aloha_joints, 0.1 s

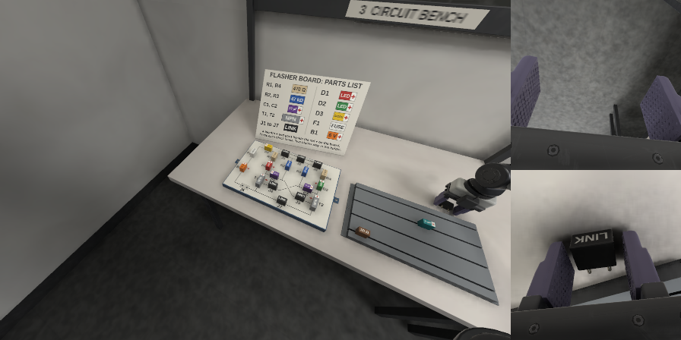R joints 65 110 -94 84 103 -64 -143, 190 -770 -2, 0 0 -100, -92 -39 0, 47. L joints 116 62 -100 85 101 -104 64, 526 452 264, 0 0 -100, 64 -77 0, 94. Torso joints 229. Base. Head -25 52. Camera 228 -32 552, 56 -26 -79, -42 -91 0
[2.029, 1.080, -1.750, 1.490, 1.764, -1.811, 1.108, 1.00, 1.130, 1.924, -1.637, 1.460, 1.790, -1.114, -2.488, 0.50, 0.229, 0.000, 0.000, 0.000, -0.435, 0.906]

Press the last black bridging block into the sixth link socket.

[2.029, 1.080, -1.750, 1.489, 1.764, -1.811, 1.108, 1.00, 1.129, 1.920, -1.645, 1.458, 1.792, -1.106, -2.489, 0.07, 0.229, 0.000, 0.000, 0.000, -0.435, 0.906]
